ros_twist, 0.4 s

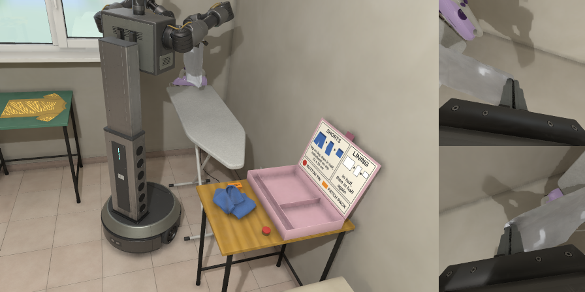R 620 -50 494, 92 20 -33, -34 0 -94, 2. L 620 51 494, 92 -21 -33, 34 0 94, 2. Base. Camera -1332 -1161 1049, 77 35 -53, 46 -88 9

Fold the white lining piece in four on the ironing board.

right_twist: {linear: {x: 0.000, y: 0.000, z: 0.000}, angular: {x: 0.00, y: 0.00, z: 0.00}}
right_gripper: {position: 0.001}
left_twist: {linear: {x: 0.000, y: 0.000, z: 0.000}, angular: {x: 0.00, y: 0.00, z: 0.00}}
left_gripper: {position: 0.000}
cmd_vel: {linear: {x: 0.000, y: 0.000}, angular: {z: -0.141}}
